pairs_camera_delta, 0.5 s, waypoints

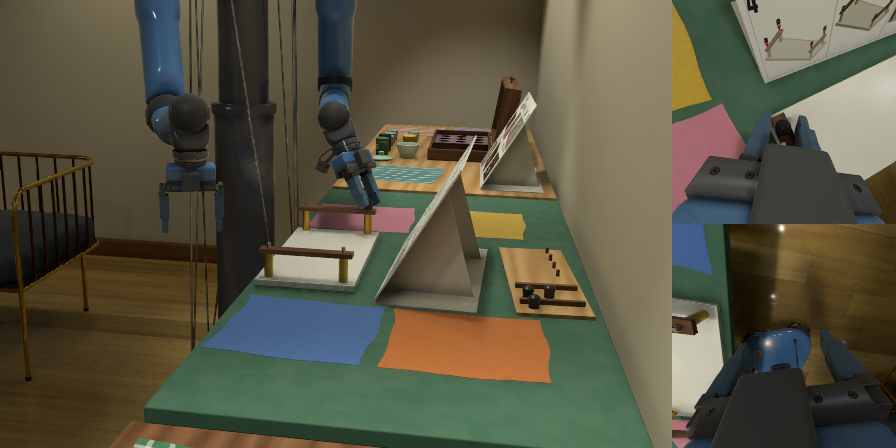R -285 2 1620, -2 97 26, -99 3 -17, 94. L 78 -55 1924, 38 91 -16, -71 18 -68, 34. Base. Camera 1338, 2 -97 -26

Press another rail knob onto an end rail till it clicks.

R: position x=+0 y=+0 z=+0 | L: position x=+0 y=-26 z=-6 | base forward=+0 left=+0 turn_left=+0.0
